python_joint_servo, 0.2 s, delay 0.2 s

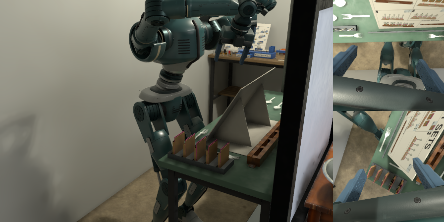R joints 122 28 -111 79 -42 102 -93, 439 -133 366, -37 10 -92, 59 79 -15, 87. L joints 134 53 -96 128 -50 97 -104, 280 180 382, 0 0 -100, 0 -100 0, 110. Torso joints 406. Base. Camera 1213 -1141 623, -70 63 -34, 67 74 -1
right.servo_j([2.123, 0.483, -1.935, 1.371, -0.735, 1.775, -1.628])
right.gripper.move(0.087)
left.servo_j([2.345, 0.925, -1.668, 2.240, -0.881, 1.690, -1.807])
left.gripper.move(0.110)
torso.move(0.406)
base.move(0.000, 0.000, 0.000)

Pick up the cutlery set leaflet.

right.servo_j([1.996, 0.336, -1.958, 1.105, -0.638, 1.794, -1.471])
right.gripper.move(0.041)
left.servo_j([2.344, 0.925, -1.668, 2.240, -0.881, 1.690, -1.808])
